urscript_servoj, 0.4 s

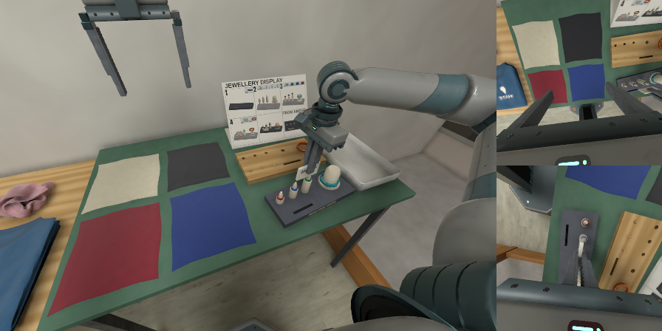R joints 105 67 -95 128 99 -93 -35, 461 -351 163, 1 -1 -100, 100 9 1, 7. L joints 129 10 -105 71 -52 97 -122, 612 16 410, 0 0 -100, 0 -100 0, 128. Torso joints 686. Base. Head -20 43. Camera 133 -31 566, 68 -25 -68, -34 -94 0
servoj([1.8316, 1.1779, -1.6592, 2.2292, 1.7247, -1.6301, -0.6057]) # right
rq_move(242) # right
servoj([2.2469, 0.1814, -1.8284, 1.2402, -0.9091, 1.6854, -2.1316]) # left
rq_move(0) # left
set_torso([0.686])
set_base([0.000, 0.000, 0.0000])
set_head([-0.3521, 0.7500])

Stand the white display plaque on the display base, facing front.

servoj([1.7818, 1.2114, -1.6751, 2.3977, 1.6817, -1.5812, -0.5033]) # right
rq_move(247) # right
servoj([2.2461, 0.1803, -1.8288, 1.2385, -0.9099, 1.6852, -2.1325]) # left
set_base([0.000, 0.000, -0.0003])
